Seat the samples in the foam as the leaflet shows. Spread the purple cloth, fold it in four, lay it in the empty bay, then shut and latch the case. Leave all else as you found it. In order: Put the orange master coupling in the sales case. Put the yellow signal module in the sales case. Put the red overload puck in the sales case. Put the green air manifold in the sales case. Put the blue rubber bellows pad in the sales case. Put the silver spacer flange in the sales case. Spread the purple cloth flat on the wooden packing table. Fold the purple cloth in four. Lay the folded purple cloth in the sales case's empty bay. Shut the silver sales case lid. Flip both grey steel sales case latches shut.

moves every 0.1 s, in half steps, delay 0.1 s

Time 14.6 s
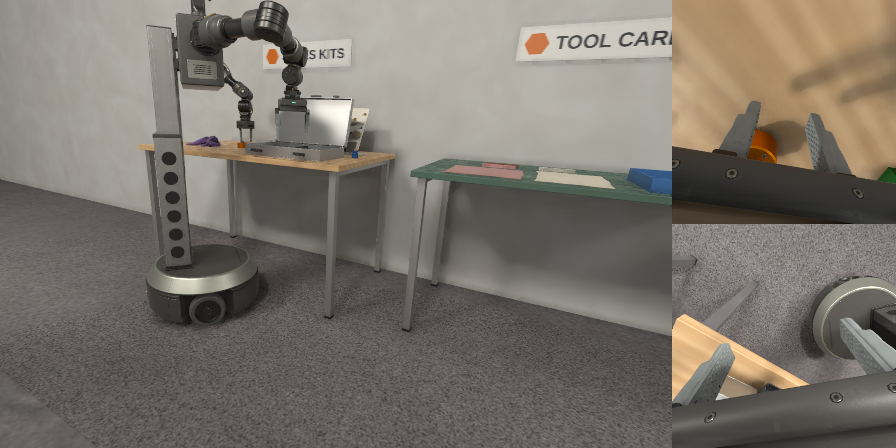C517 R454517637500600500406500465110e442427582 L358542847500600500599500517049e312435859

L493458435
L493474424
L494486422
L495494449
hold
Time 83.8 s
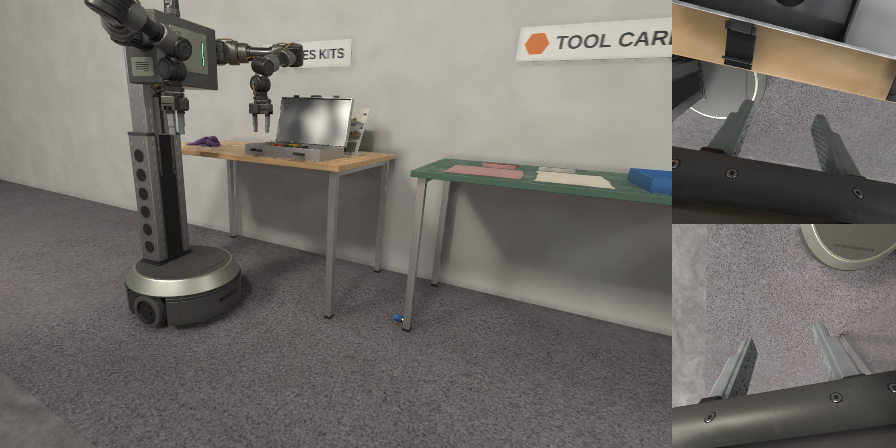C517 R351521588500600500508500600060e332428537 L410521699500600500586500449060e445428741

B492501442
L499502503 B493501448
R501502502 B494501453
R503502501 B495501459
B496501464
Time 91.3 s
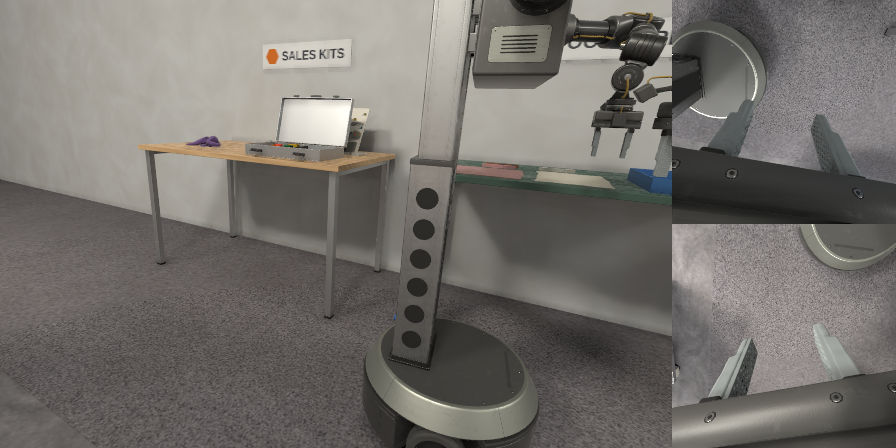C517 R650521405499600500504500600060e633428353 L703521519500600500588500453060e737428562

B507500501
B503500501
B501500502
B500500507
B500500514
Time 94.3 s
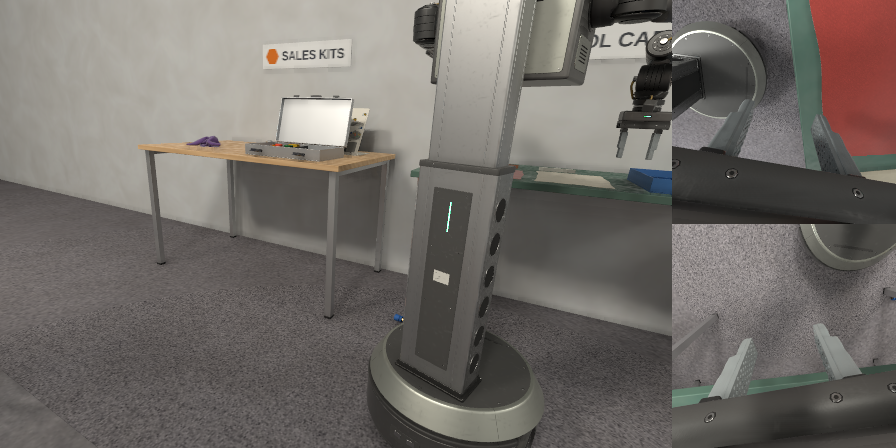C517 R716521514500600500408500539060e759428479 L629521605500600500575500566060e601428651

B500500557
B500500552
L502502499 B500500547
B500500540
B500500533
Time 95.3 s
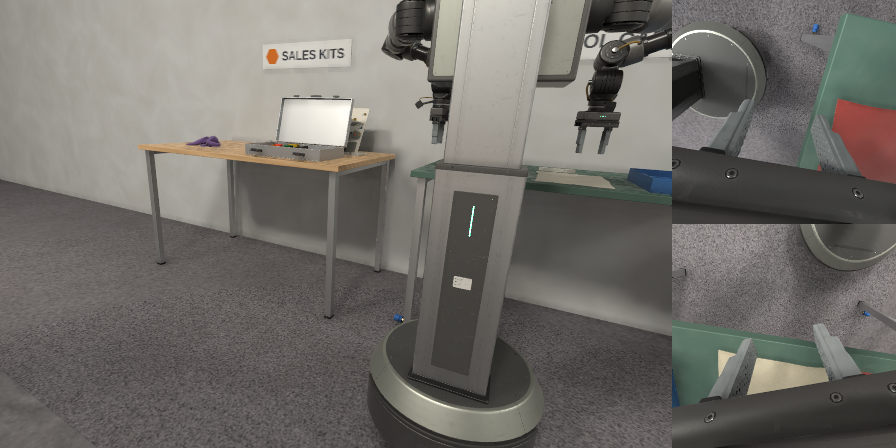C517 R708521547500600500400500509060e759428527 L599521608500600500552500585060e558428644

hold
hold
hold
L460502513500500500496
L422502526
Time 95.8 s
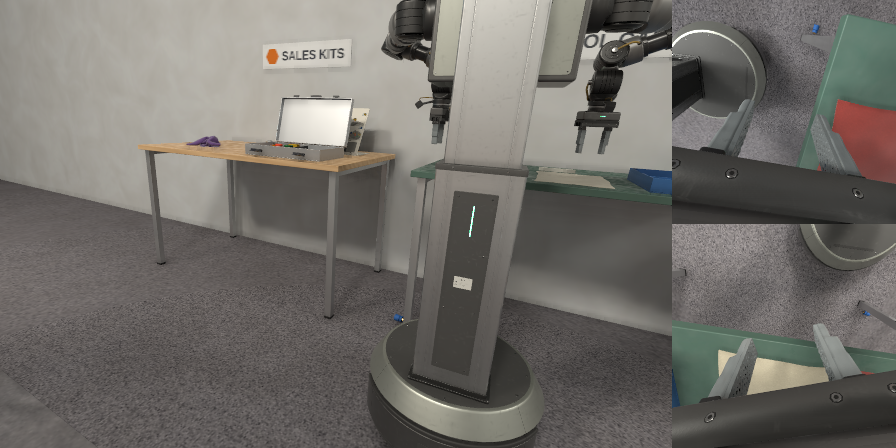C517 R709521547500600500400500510060e760428527 L599521608500600500552500585060e558428644

L402502534500498500500
L402502534
L403502533500498500500
L409502531500498500500e371490460
L409500531500498500500
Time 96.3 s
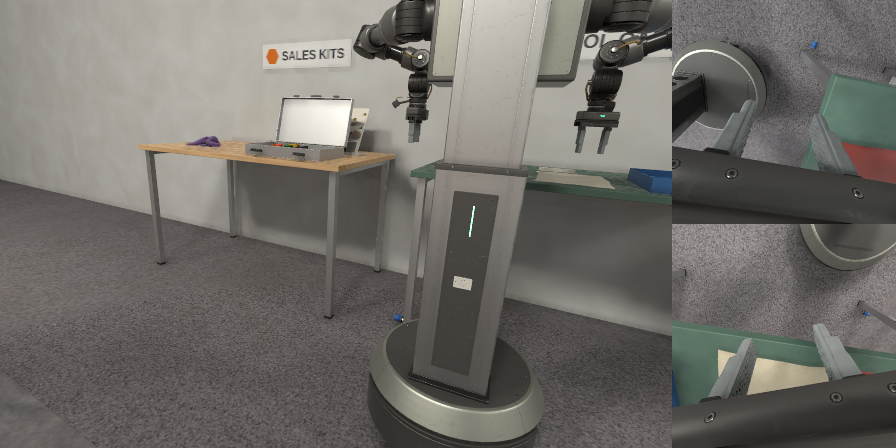C517 R708521547500600500400500510060e760428526 L575521616500600500551500586056e526428640

L405502532
L405504530500498500500
L411502530
L444500517
L481500507
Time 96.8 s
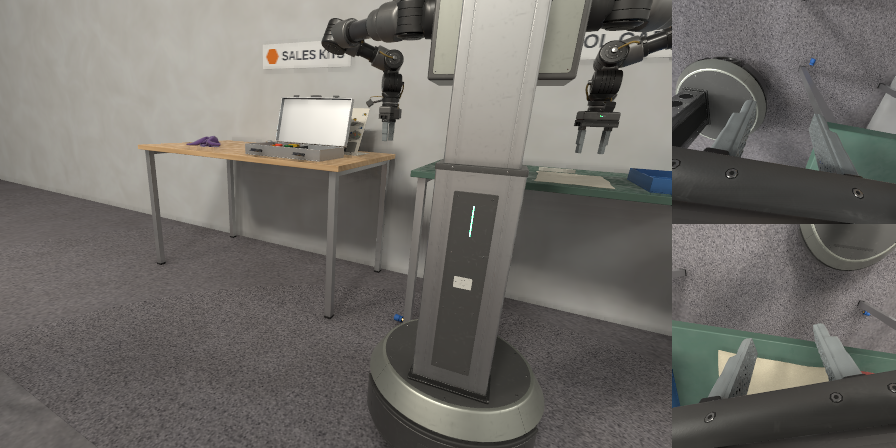C517 R708521547500600500400500510060e760427527 L551521624501600500550500587056e495428624

hold
hold
hold
hold
hold
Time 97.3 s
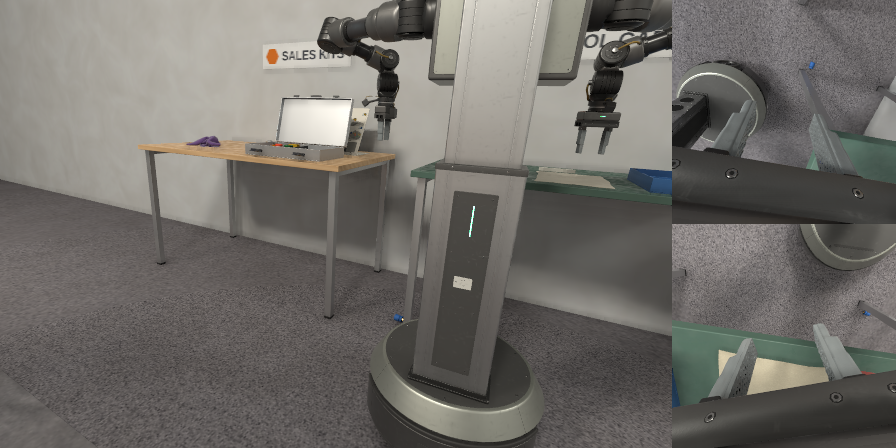C517 R709521547500600500400500510060e760427527 L548521625500600500550500587056e493428622

L500502496
L501502497
hold
hold
hold
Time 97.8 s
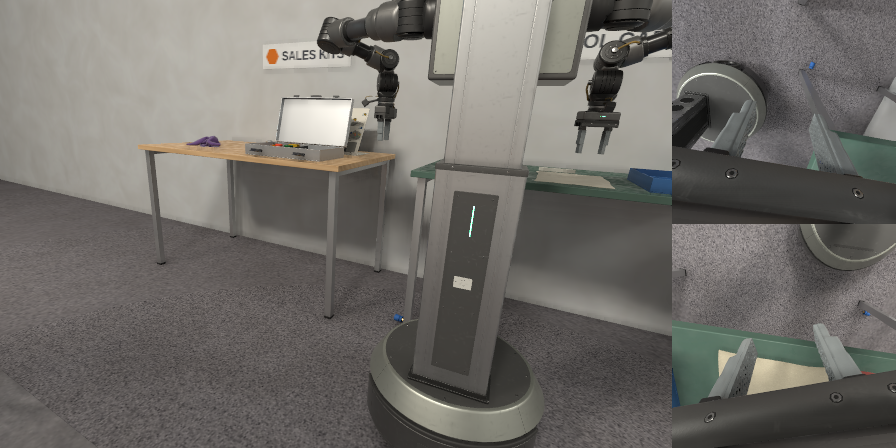C517 R709521547500600500400500510060e759427527 L548521625500600500550500587056e493428622

B496500496
B484500484
B470501469
B464501462
R499498487 L500496489 B469501468
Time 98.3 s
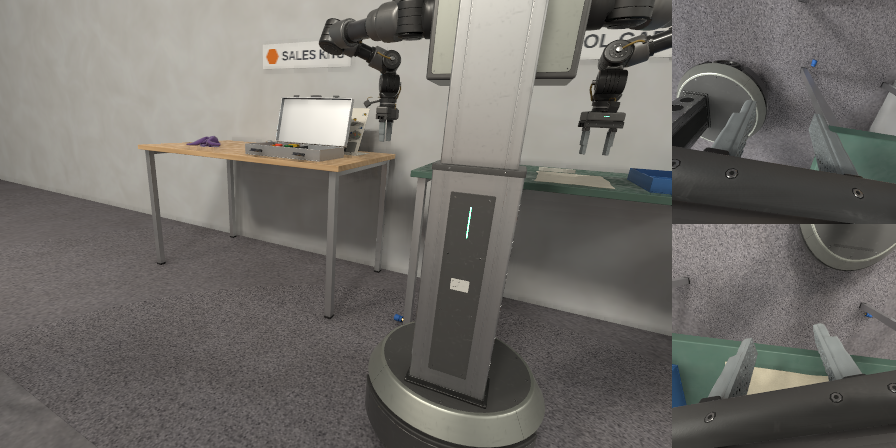C517 R708521538500600499401500515060e757427514 L551522623500600499554501584056e496428621

B483500484
R502506513 L501508511
hold
hold
hold
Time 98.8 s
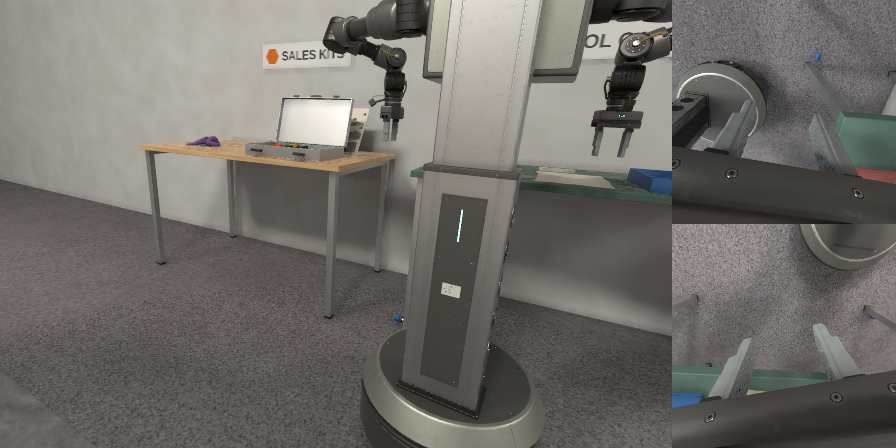C517 R705521523500600499402500520060e754427497 L554521617500600500559500581056e499428620

hold
hold
hold
hold
hold
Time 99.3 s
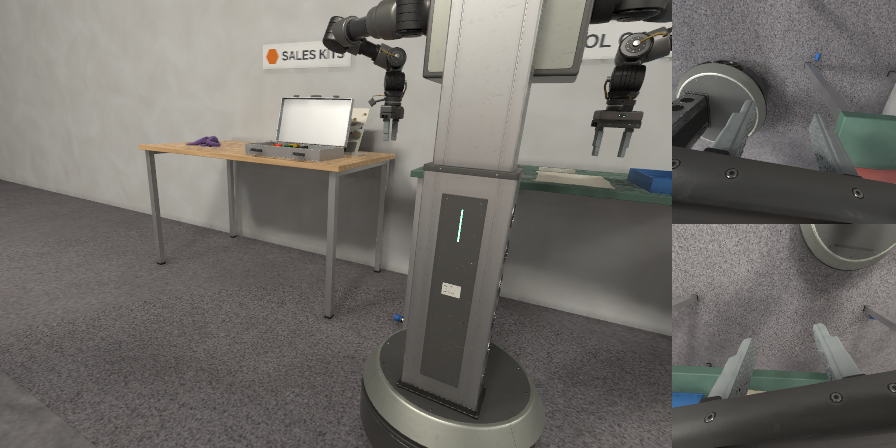C517 R705521522500600500402500520060e754427497 L554521617500600500559500581056e499428620

hold
hold
R500508500 L500506500
R501514502e500510500 L501516502e500512500
R501520502e500518500 L501522502e500520500
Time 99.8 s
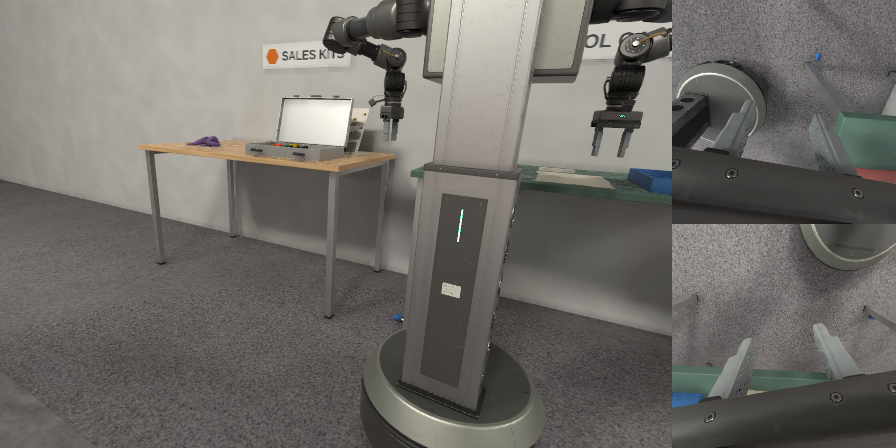C517 R705521522500600500402500520060e754428497 L554521617500600500559500581056e499428620

R500526500e500524500 L500526500e498524501
R499532498e500530500 L499530498e499530498
R499540498e500536500 L499540498e497538499
R500546500e500542500 L500548500e500544500
R501550502e500546500 L501552502e500544500
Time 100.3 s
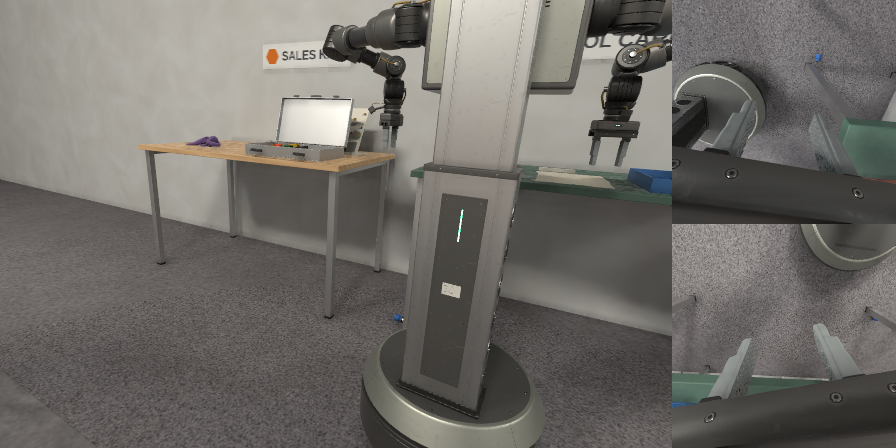C517 R705529522500600500402500520060e754435497 L554529617500600500559500581056e499436620

R500558500e500552500 L500556500e501548502
R500552500e500548500 L500550500e500546500
R500548500e500544500 L500548500e500546500
R500544500e500540500 L500544500e497544499
R500546500e500544500 L499546498e500544500
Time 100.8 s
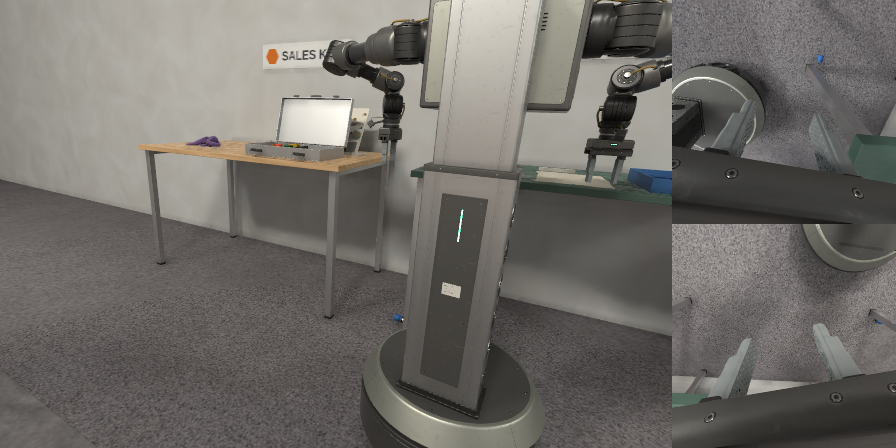C517 R705542523500600499402500520060e754448497 L554542617500600500559500581056e499448620

R500546500e500544500 L499548498e500544500
R500548500e500544500 L500548500e500544500
R500548500e500542500 L500546500e500544500
R500546500e500544500 L500546500e500542500
R499548498e501546497 L500548500e498546501
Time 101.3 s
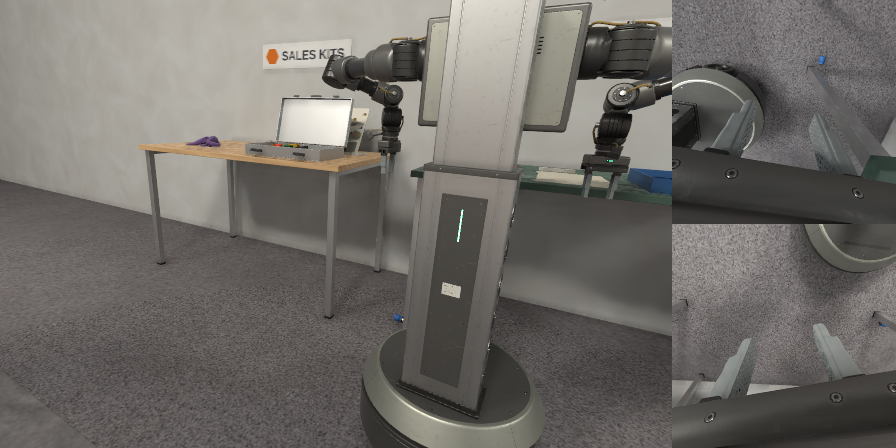C517 R705555523500600500402500520060e754460497 L554554617500600500559500581056e499460620

R499542498e502538499 L500542500e498540501
R500542500e500538500 L500542500e500538500
R500544500e500540500 L500544500e498542501
R500544500e500540500 L500542500e500542500
R500546500e500542500 L500544500e500542500
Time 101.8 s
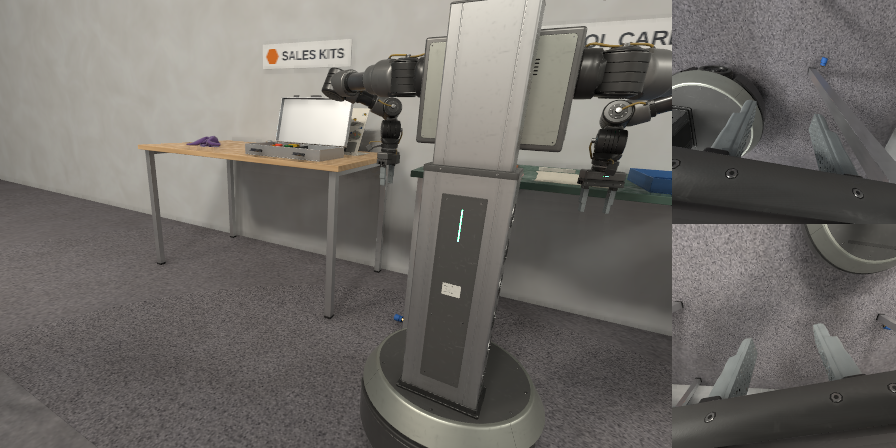C517 R705566523500600500402500520060e754472497 L554566617500600500559500581056e499472620

R500548500e500544500 L500548500e500544500
R500546500e500542500 L500548500e500544500
R500542500e499540498 L500544500e498542501
R500538500e501536497 L500538500e498538501
R500534500e500530500 L499532498e500530500
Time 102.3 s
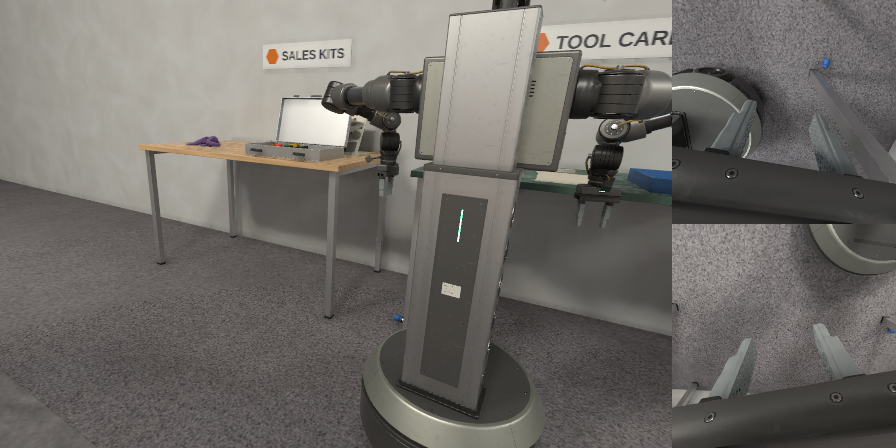C517 R705578523500600499402500520060e754484497 L554578617500600500559500581056e499484620

R500536500e500532500 L499536498e500532500
R500536500e500532500 L500536500e498534501
R500540500e500536500 L500540500e500538500
R499544498e500542500 L500544500e500542500
R500546500e500542500 L500546500e498544501
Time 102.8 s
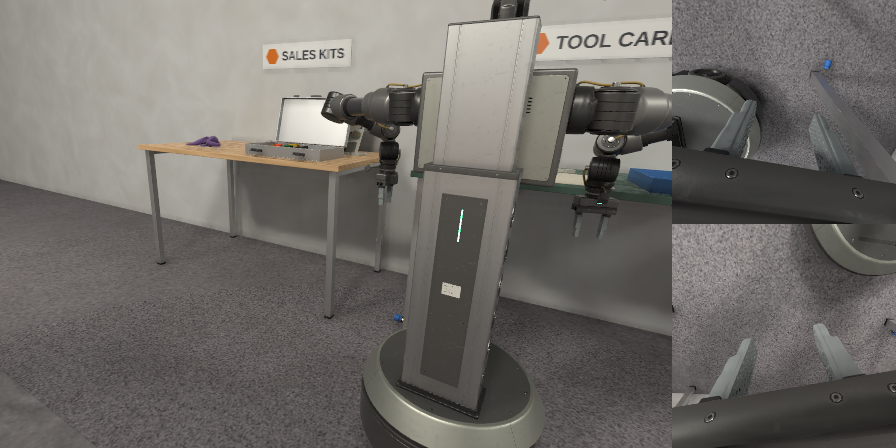C517 R705587523500600500402500520060e754493497 L554587617500600500559500581056e499493620

R500544500e499542498 L500544500e498544501
R500546500e500544500 L500548500e500544500
R502548499e500544500 L500548500e500544500
R502550499e500546500 L500550500e500546500
R500550500e500546500 L500548500e500546500
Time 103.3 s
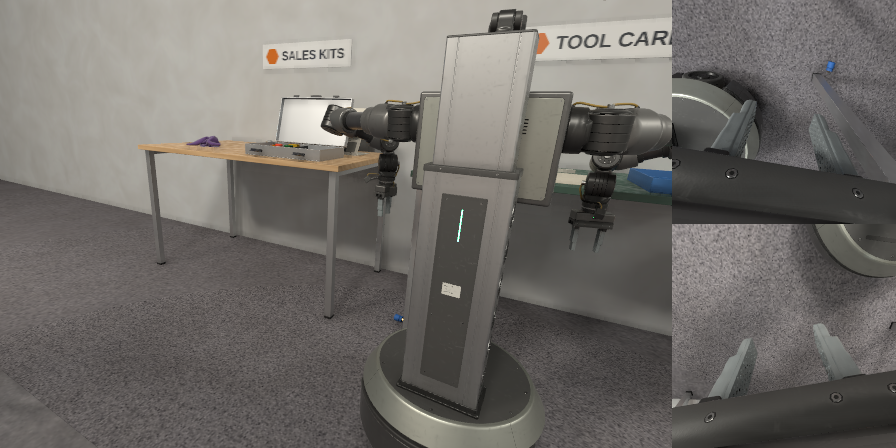C517 R705599523500600499402500520060e754505497 L554599617500600500559500581056e499505620

R500548500e500544500 L500548500e500544500
R500548500e500544500 L500548500e500544500
R500546500e500544500 L500546500e500544500
R500544500e500542500 L500544500e499544498
R500536500e500536500 L500536500e497542499
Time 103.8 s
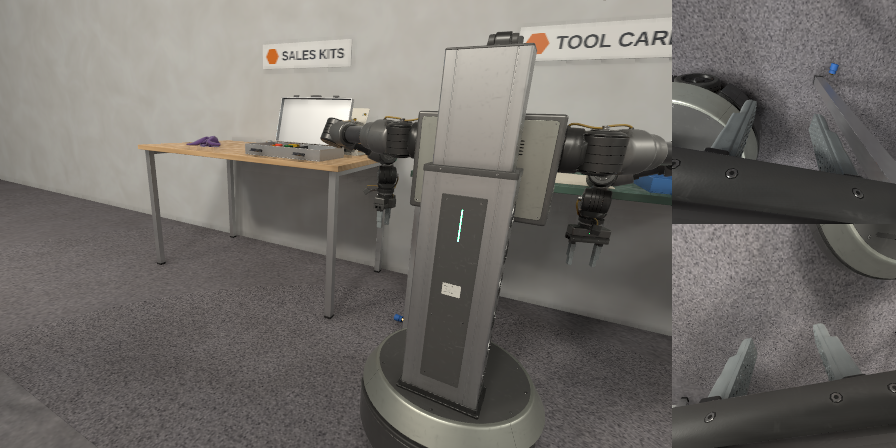C517 R705611523500600499402500520060e754517497 L554611617500600500559500581056e499517620

R500530500e500528500 L500530500e497532499
R500524500e500520500 L500524500e500522500
R500516500e500514500 L500516500e499514503
R500510500e500508500 L500510500
R499506498e500502500
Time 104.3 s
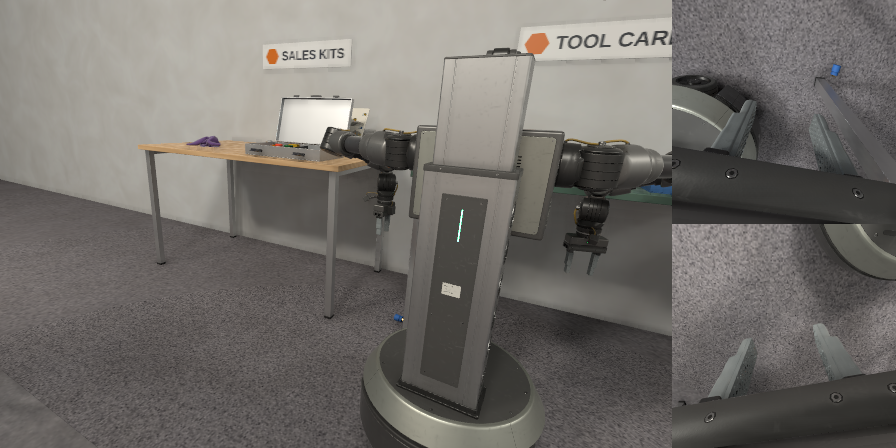C517 R705618523500600500402500520060e754524497 L554618617500600500559500581056e499525620

hold
hold
hold
R500506500 L500506500
R500510500 L500510500
R500516500e500512500 L500516500e500512500
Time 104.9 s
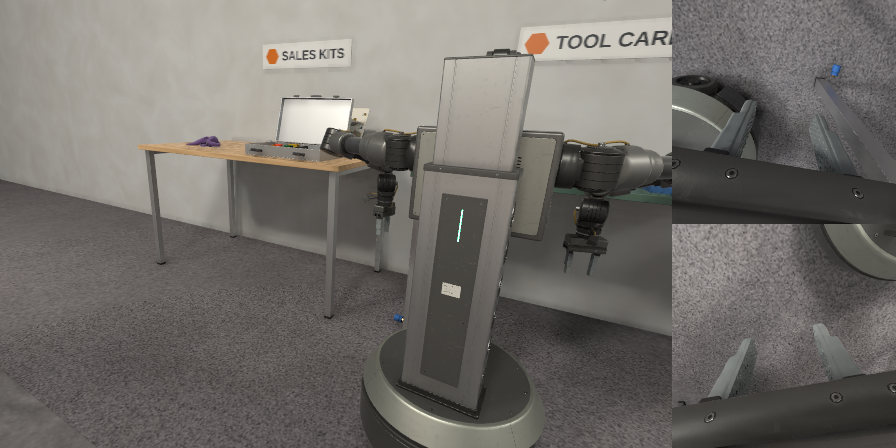C517 R705619523500600500402500520060e754525497 L554619617500600500559500581056e499526620

R500524500e500520500 L500522500e500522500
R500530500e500528500 L499530498e499530498
R500536500e500532500 L499536498e498534501
R500540500e500538500 L500542500e500538500
R500548500e500544500 L500548500e500544500
